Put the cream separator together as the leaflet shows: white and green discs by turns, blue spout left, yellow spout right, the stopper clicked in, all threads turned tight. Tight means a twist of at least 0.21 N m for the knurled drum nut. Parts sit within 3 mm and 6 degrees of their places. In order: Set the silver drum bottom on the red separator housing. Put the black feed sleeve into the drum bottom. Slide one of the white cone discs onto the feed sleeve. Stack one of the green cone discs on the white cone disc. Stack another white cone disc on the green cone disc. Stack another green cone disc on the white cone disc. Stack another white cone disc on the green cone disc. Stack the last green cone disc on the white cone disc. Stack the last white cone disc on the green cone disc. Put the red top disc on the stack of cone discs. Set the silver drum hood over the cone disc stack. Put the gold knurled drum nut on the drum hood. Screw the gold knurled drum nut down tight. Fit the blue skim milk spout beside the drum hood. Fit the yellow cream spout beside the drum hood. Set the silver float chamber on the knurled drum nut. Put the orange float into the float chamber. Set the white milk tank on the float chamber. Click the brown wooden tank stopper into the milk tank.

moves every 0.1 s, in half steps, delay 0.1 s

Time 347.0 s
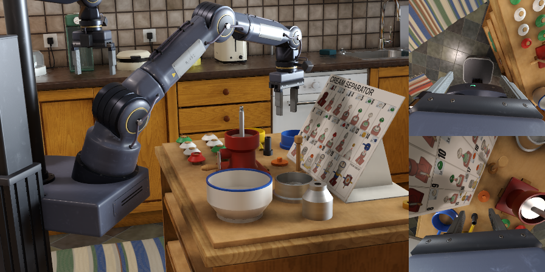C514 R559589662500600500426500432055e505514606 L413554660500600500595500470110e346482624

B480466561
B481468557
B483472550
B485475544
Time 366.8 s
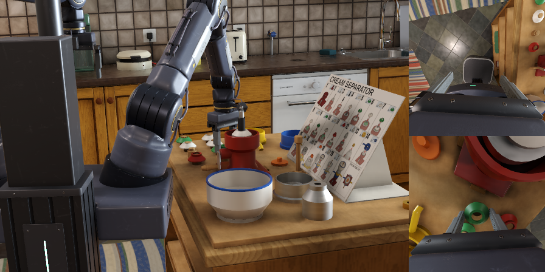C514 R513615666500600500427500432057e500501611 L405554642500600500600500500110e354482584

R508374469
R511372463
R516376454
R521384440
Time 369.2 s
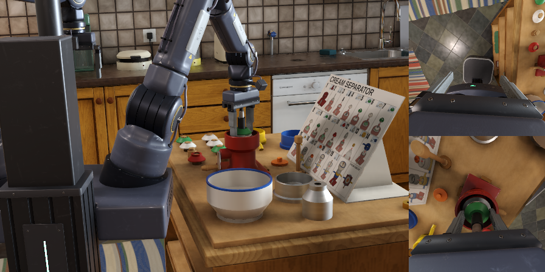C514 R524598636500600500427500432057e500487583 L405554642500600500600500500110e354482584

R498500498500500500510
R498500498500500500508
hold
hold
R498484500
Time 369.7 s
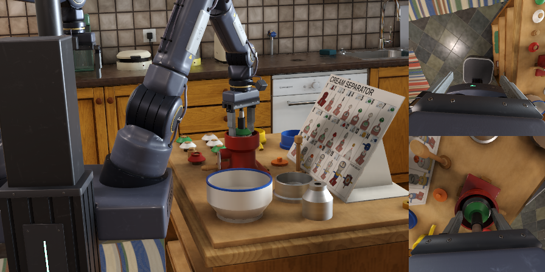C514 R524598636500600500427500432067e500487583 L405554642500600500600500500110e354482584

R498460500
R493458525500500500504
R479478570
R469504607e507526577
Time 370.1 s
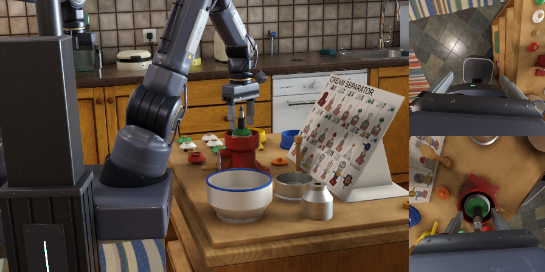C514 R523592640500600500427500432065e500487584 L405554642500600500600500500110e354482584

R465516623
R467520621
R465520623502500498500
R465524623
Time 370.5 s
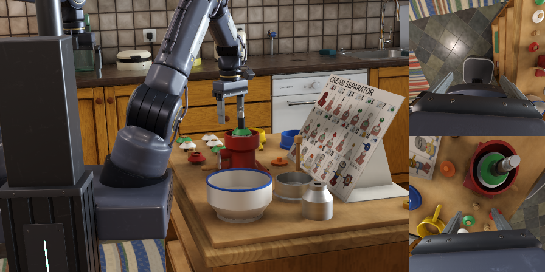C514 R516595663499600499427499432069e499494600 L405554642500600500600500500110e354482584

R465530623
R467540617
R470554611
R475564592
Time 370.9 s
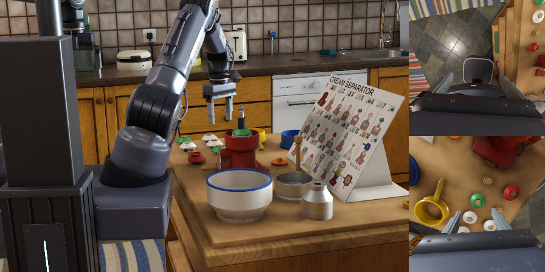C514 R508602690500600499427499432069e495508621 L405554642500600500600500500110e354482584

R482568564
R492552535
R499524512
hold
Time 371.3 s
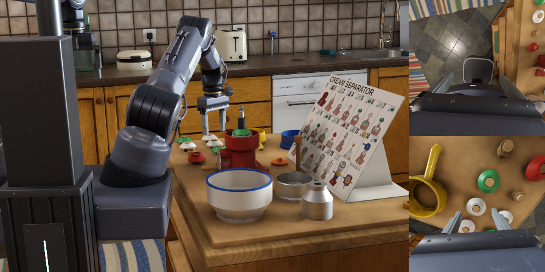C514 R504616705500600499427499432069e491524635 L405554642500600500600500500110e354482584

hold
hold
R500524498
R500546498
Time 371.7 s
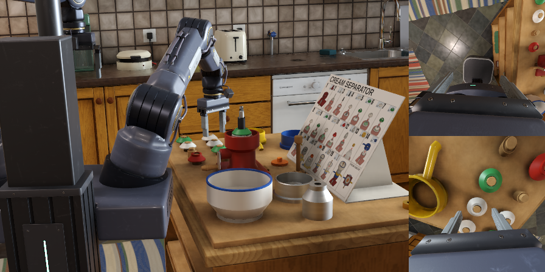C514 R504616705500600500427500432069e491525635 L405554642500600500600500500110e354482584

R500548496
R500530498
R500514498
R498502498
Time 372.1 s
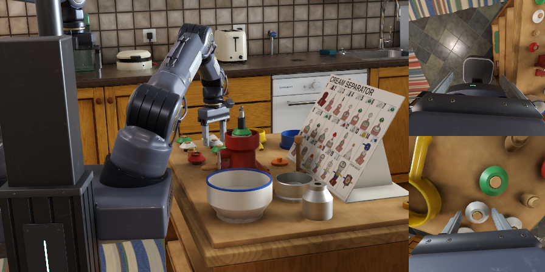C514 R504626705500600500427500432069e492529637 L405554642500600500600500500110e354482584

hold
R498498498502500500483
R500498498
hold
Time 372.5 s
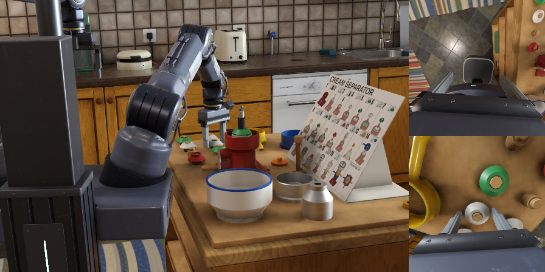C514 R504626705500600501427500432069e492529637 L405554642500600500600500500110e354482584

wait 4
R498498498500500500493
R498498498500500500504
hold
hold
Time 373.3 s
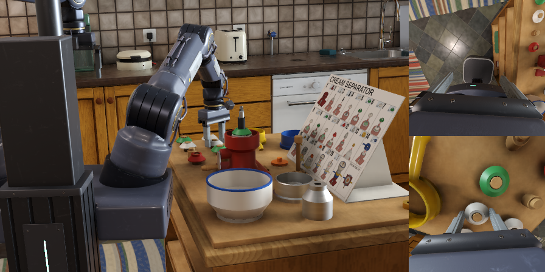C514 R504626705500600500427500432057e492529637 L405554642500600500600500500110e354482584

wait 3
R498474498
R501448492e506474487
R509432463500496498500e512442465
R517428432500494500500
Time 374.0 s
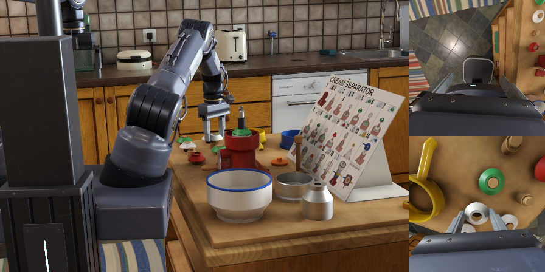C514 R505617702500600500427501431057e493522633 L405554642500600500600500500110e354482584

R523424412500492500500
R526426404498490500500
R524426402498488500500
R524426400498488500500
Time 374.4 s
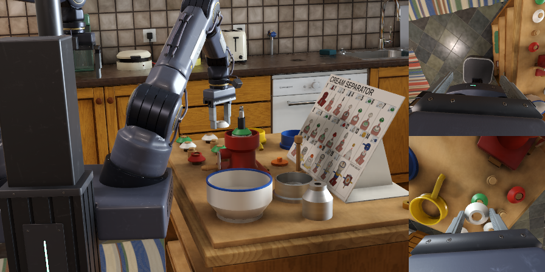C514 R510603685500600501432501427057e496507620 L405554642500600500600500500110e354482584

R524428400498488500500
R526426400500486502500
R526428402500486502500
R527428398498488500500
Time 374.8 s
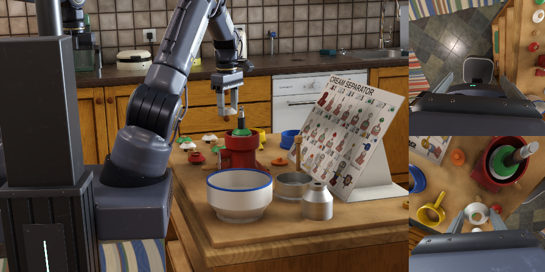C514 R517586662500600501440501420057e499490594 L405554642500600500600500500110e354482584

R527434397498490500500
R527442397498490500500
R523468410498492500500
R519494430
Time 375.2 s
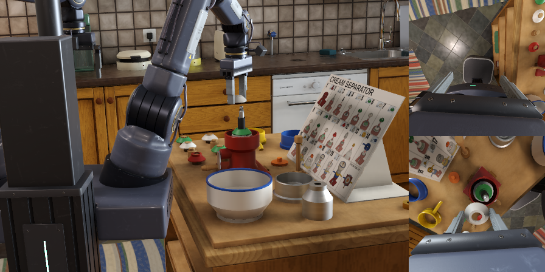C514 R523575641500600501446501416057e498484573 L405554642500600500600500500110e354482584

R509504461
R501502488500498500500
hold
R500498498
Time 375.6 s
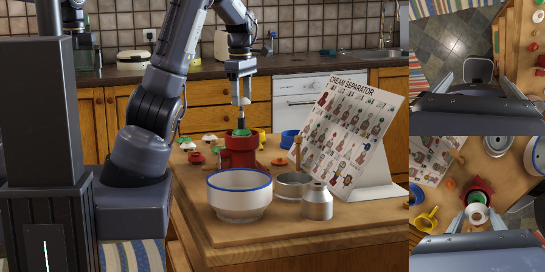C514 R524575636500600500447500415057e498484569 L405554642500600500600500500110e354482585

R498500498
R499514496
R498530498
R498548498
R498562498
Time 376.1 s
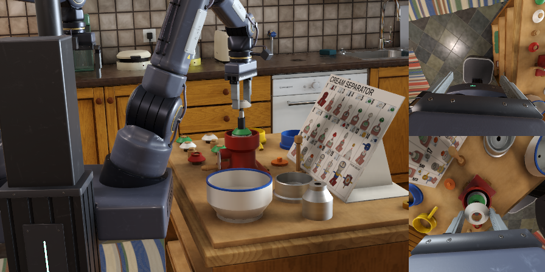C514 R524579636500600500447500415057e498484571 L405554642500600500600500500110e354482584

R498566498
R500562498
R500548498
R498530498
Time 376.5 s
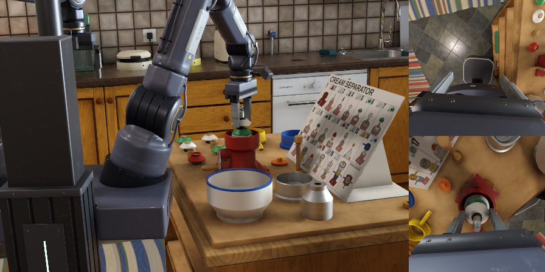C514 R524593636500600500447500415057e500486579 L405554642500600500600500500110e354482584

R498514498
R498502498
hold
hold
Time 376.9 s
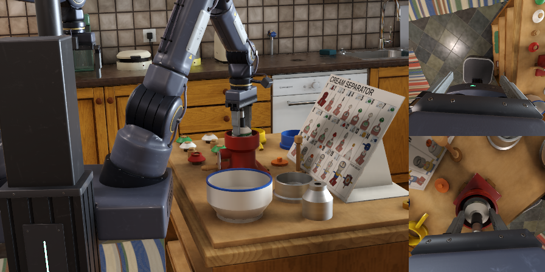C514 R524597636500600500447500415057e501487581 L405554642500600500600500500110e354482584

R498500498500500500510
R498500498500500500508
hold
hold
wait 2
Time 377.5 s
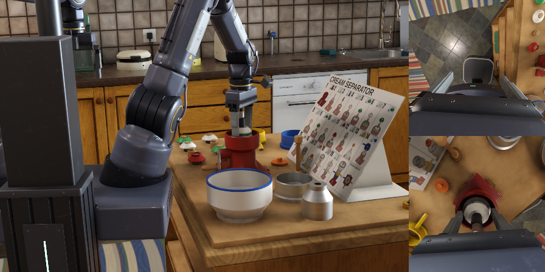C514 R524597636500600500447500415067e501487581 L405554642500600500600500500110e354482584

R500484498
R500460498
R491456525502500500504
R477474570
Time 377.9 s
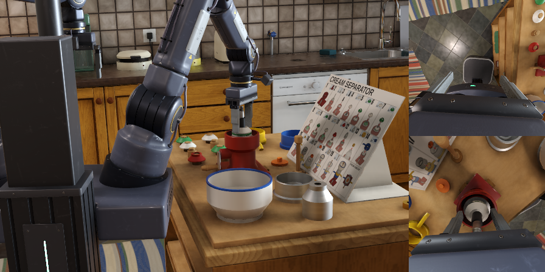C514 R524594636500600500447500415065e500486579 L405554642500600500600500500110e354482584

R467496605
R461510618498500500500e505532591
R461522618
R466536611
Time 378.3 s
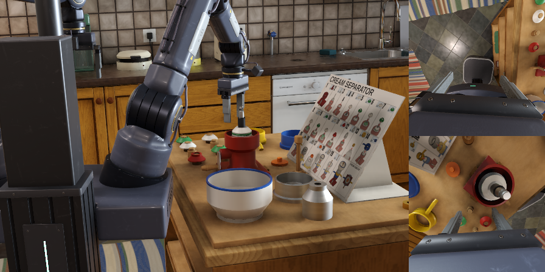C514 R517592659500600500447500415069e500493598 L405554642500600500600500500110e354482584

R467554603
R470576593
R477586574
R483584552
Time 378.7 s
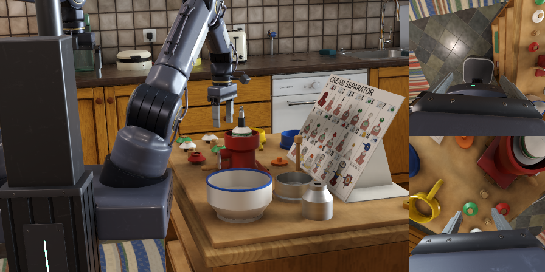C514 R511603679500600499447499415069e498502614 L405554642500600500600500500110e354482584

R491558527
R497526510
hold
hold
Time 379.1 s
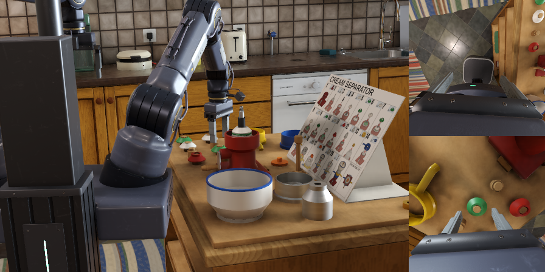C514 R508616686500600500447500415069e497511624 L405554642500600500600500500110e354482584

hold
R498524498500500498500
R498548498
R499548496
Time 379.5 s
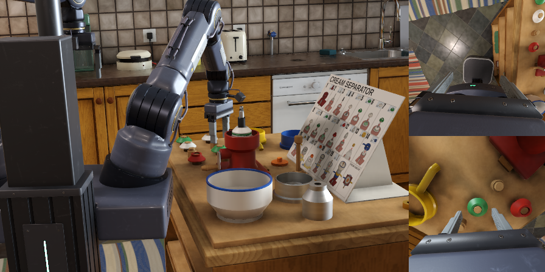C514 R508620686500600500447500415069e497514626 L405554642500600500600500500110e354482584

R500530496
R500514498
hold
hold
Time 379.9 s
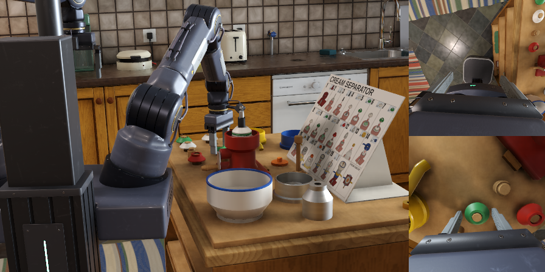C514 R508626686500600500447500415069e497516627 L405554642500600500600500500110e354482584

R498498498500500500483
hold
hold
hold
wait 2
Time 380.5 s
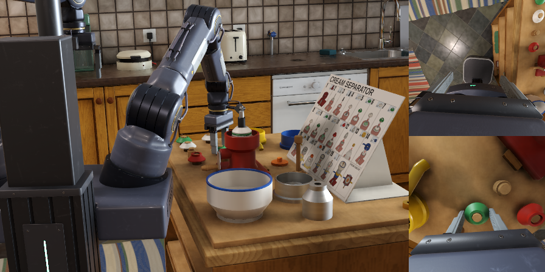C514 R508626686500600500447500415056e497516627 L405554642500600500600500500110e354482584

hold
R500496498500500500495
hold
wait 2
R498474500
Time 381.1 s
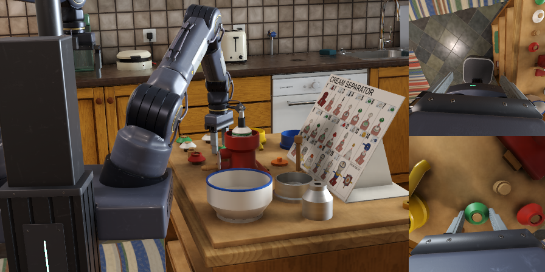C514 R508626686500600500447500415056e497516627 L405554642500600500600500500110e354482584

R499446496
R502418480e505454460
R509402461
R517396444
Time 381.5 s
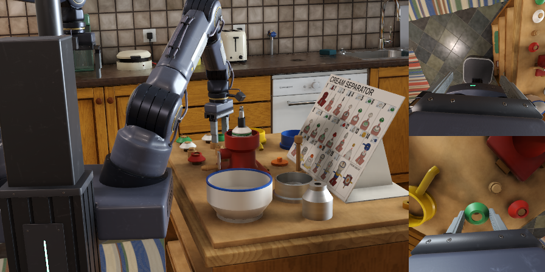C514 R509610682500600500447500415056e498506619 L405554642500600500600500500110e354482584

R519400430
R522408420
R525414412
R528420405
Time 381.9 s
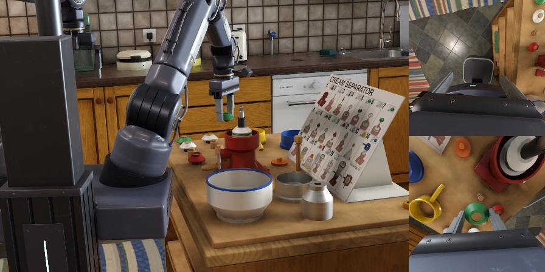C514 R514590666500600501447501415056e499493599 L405554642500600500600500500110e354482584

R528424401
R529432399
R528442401
R525470412
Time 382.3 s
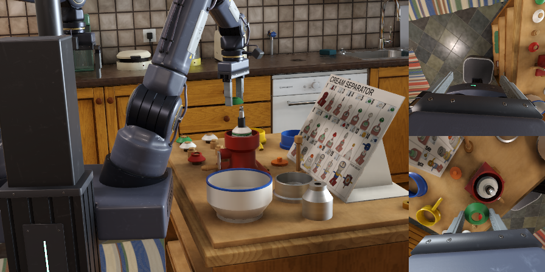C514 R521576645500600501447501415056e499485577 L405554642500600500600500500110e354482584

R519496430
R509504461
R504502486
hold
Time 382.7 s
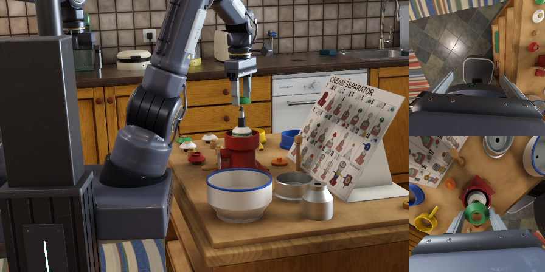C514 R524575636500600500447500415056e498484569 L405554642500600500600500500110e354482585

hold
R498512500
R496528500
R496548500
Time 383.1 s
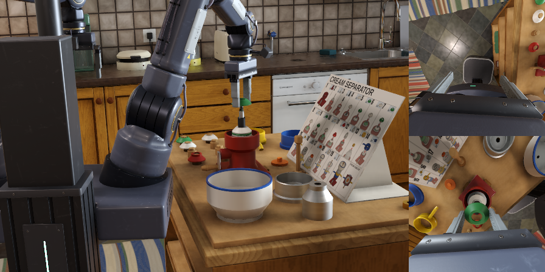C514 R524579636500600500447500415056e498484571 L405554642500600500600500500110e354482584

R498558498
R500564498
R500558498
R498544498
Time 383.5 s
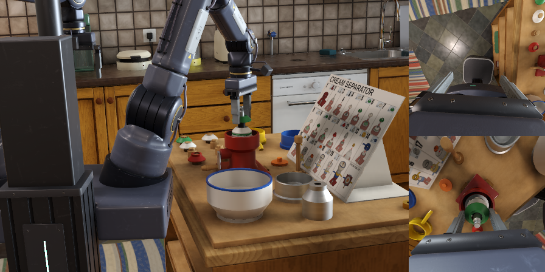C514 R524592636500600500447500415056e500486579 L405554642500600500600500500110e354482584

R498528498
R498512498
hold
hold
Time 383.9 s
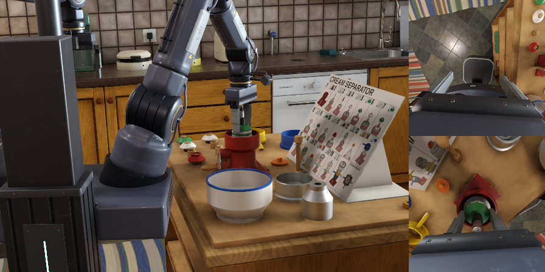C514 R524595636500600500447500415056e500487581 L405554642500600500600500500110e354482584

R498498498
hold
hold
hold
R498500498500500500510
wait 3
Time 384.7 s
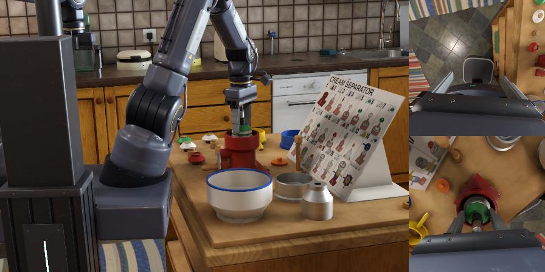C514 R524595636500600500447500415056e500487581 L405554642500600500600500500110e354482584

hold
R500498500
R500490500
R498470498
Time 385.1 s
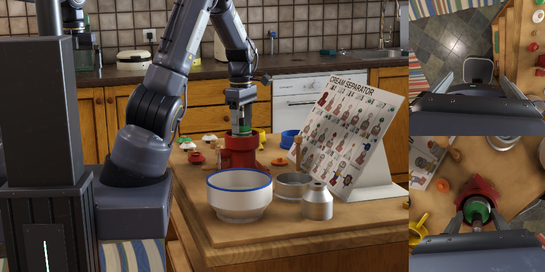C514 R524596636500600500447500415066e500487581 L405554642500600500600500500110e354482584

R489462509502502500504
R469480540502504500500
R453506571500506500500
R441524587498508500500
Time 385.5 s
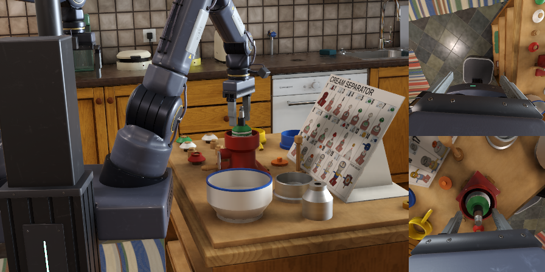C514 R520591642500600501445500416070e499487584 L405554642500600500600500500110e354482584

R438530591500512500500
R438532591502512500500
R438534591502512500500
R436536593500512500500
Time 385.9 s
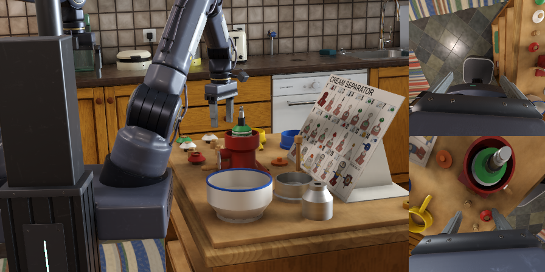C514 R506598662500600500438500421070e496493603 L405554642500600500600500500110e354482584

R438536591500512498500
R436536593502514500500
R441536589502512500500
R441538589502510500500
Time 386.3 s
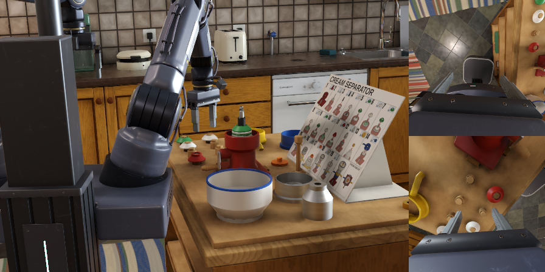C514 R494605680500600499432500427070e490501616 L405554642500600500600500500110e354482584

R445540584502508500500
R458538565502506500500
R470532545502504498500
R485516520
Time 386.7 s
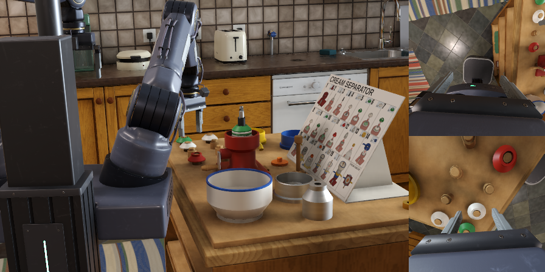C514 R482615699500600499427500432070e480516633 L405554642500600500600500500110e354482584

hold
hold
hold
hold
